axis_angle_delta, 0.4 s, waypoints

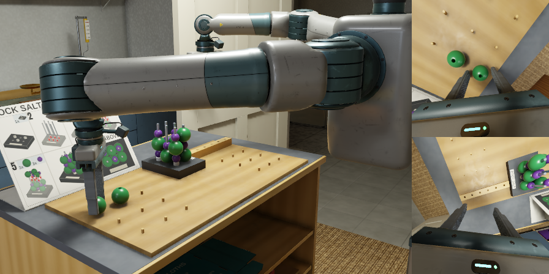R 750 -259 215, 0 0 -100, 42 91 0, 80. L 638 338 41, 0 0 -100, -64 76 0, 64. Base. Camera -219 942 502, 61 -75 -27, -78 -63 -2

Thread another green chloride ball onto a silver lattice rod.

right position: 0.0 0.0 0.0; rotation: 0.99 -0.12 -0.04 0.1
left position: 0.0 0.0 -0.1; rotation: -0.19 -0.98 -0.07 0.2; gripper: 4.2
base: 0.0 0.0 0.0
